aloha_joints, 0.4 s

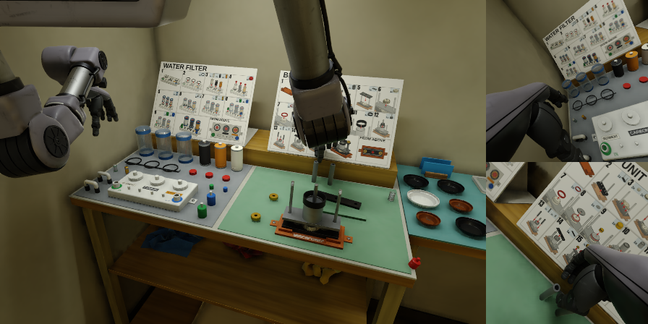R joints 10 19 69 19 -44 1, 521 -443 102, 0 0 -100, 99 -13 0, 26, tips 15 26 124, 22 67 125, 5 67 125, -11 40 66, -27 37 59. L joints -5 -12 117 -9 -74 -5, 436 223 236, 0 0 -100, -100 0 0, 96, tips 15 12 123, 26 -105 124, 5 -106 125, -16 -106 122, -40 -102 103. Torso joints 720. Base. Camera -415 -207 569, 88 2 -47, 3 -100 1
[-0.094, -0.203, 2.042, -0.156, -1.295, -0.095, 1.00, 0.015, 0.012, 0.123, 0.026, -0.105, 0.124, 0.005, -0.106, 0.125, -0.016, -0.106, 0.122, -0.040, -0.102, 0.103, 0.177, 0.338, 1.213, 0.332, -0.768, 0.011, 0.27, 0.015, 0.026, 0.124, 0.022, 0.067, 0.125, 0.005, 0.067, 0.125, -0.011, 0.040, 0.066, -0.027, 0.037, 0.059, 0.720, 0.000, 0.000, 0.000]

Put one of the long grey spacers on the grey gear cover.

[-0.094, -0.202, 2.042, -0.155, -1.295, -0.095, 1.00, 0.015, 0.012, 0.123, 0.026, -0.105, 0.124, 0.005, -0.106, 0.125, -0.016, -0.106, 0.122, -0.040, -0.102, 0.103, 0.209, 0.303, 1.098, 0.320, -0.687, -0.022, 0.28, 0.015, 0.026, 0.124, 0.022, 0.067, 0.125, 0.005, 0.067, 0.125, -0.011, 0.040, 0.066, -0.027, 0.037, 0.059, 0.720, 0.000, 0.000, 0.000]
